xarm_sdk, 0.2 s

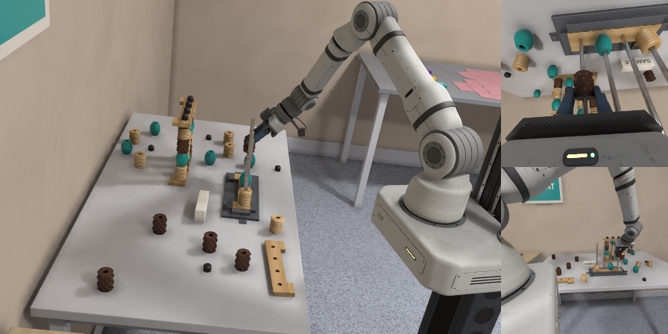R 374 -568 172, 65 -16 -74, 25 97 1, 35. Base. Camera 876 996 916, -28 -84 -46, -96 25 12
arm.set_servo_cartesian([373.5, -567.7, 171.8, 179.5, 41.9, 165.1])
arm.set_gripper_position(272)
base.move(0.0, 0.0, 0.0)

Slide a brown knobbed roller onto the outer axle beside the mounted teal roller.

arm.set_servo_cartesian([373.6, -567.9, 128.0, 179.7, 41.9, 165.2])
arm.set_gripper_position(1)
